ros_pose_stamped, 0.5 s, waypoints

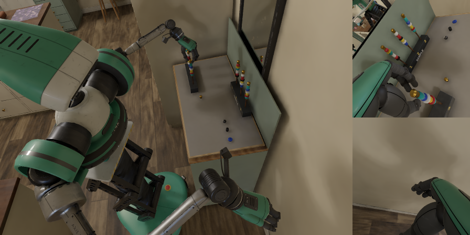R 578 -173 1158, 0 0 -100, 100 0 0, 96, tips 15 -12 123, 21 106 124, 4 106 125, -13 107 122, -28 104 102. L 229 635 1048, -1 0 -100, -97 23 1, 21, tips 15 -29 124, 25 -65 125, 6 -64 125, -10 -41 59, -22 -40 54. Base. Camera 505 -377 1865, -25 57 -78, 96 22 -14
right_pose: {position: {x: 0.5782, y: -0.1728, z: 1.1583}, orientation: {x: -0.707, y: -0.707, z: 0.001, w: 0.001}}
right_gripper: {position: 0.0960}
right_thumb: {thumb_x: 0.0150, thumb_y: -0.0120, thumb_z: 0.1231}
right_index: {index_x: 0.0211, index_y: 0.1056, index_z: 0.1242}
right_middle: {middle_x: 0.0039, middle_y: 0.1063, middle_z: 0.1253}
right_ring: {ring_x: -0.0125, ring_y: 0.1067, ring_z: 0.1216}
right_little: {little_x: -0.0282, little_y: 0.1044, little_z: 0.1022}
left_pose: {position: {x: 0.2286, y: 0.6352, z: 1.0478}, orientation: {x: 0.619, y: -0.785, z: -0.001, w: 0.003}}
left_gripper: {position: 0.0211}
left_thumb: {thumb_x: 0.0148, thumb_y: -0.0285, thumb_z: 0.1244}
left_index: {index_x: 0.0247, index_y: -0.0652, index_z: 0.1253}
left_middle: {middle_x: 0.0058, middle_y: -0.0640, middle_z: 0.1248}
left_ring: {ring_x: -0.0097, ring_y: -0.0415, ring_z: 0.0592}
left_little: {little_x: -0.0218, little_y: -0.0396, little_z: 0.0538}
base: {forward: 0.0000, left: 0.0000, turn_left: 0.000}

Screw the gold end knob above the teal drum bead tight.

right_pose: {position: {x: 0.5784, y: -0.1727, z: 1.1584}, orientation: {x: -0.707, y: -0.707, z: 0.001, w: -0.002}}
left_pose: {position: {x: 0.2302, y: 0.6331, z: 1.0476}, orientation: {x: 0.940, y: -0.342, z: -0.001, w: 0.004}}
left_gripper: {position: 0.0196}
left_thumb: {thumb_x: 0.0150, thumb_y: -0.0290, thumb_z: 0.1244}
left_index: {index_x: 0.0242, index_y: -0.0643, index_z: 0.1252}
left_middle: {middle_x: 0.0058, middle_y: -0.0643, middle_z: 0.1247}
left_ring: {ring_x: -0.0097, ring_y: -0.0406, ring_z: 0.0652}
left_little: {little_x: -0.0207, little_y: -0.0393, little_z: 0.0591}
base: {forward: -0.0001, left: 0.0004, turn_left: 0.000}
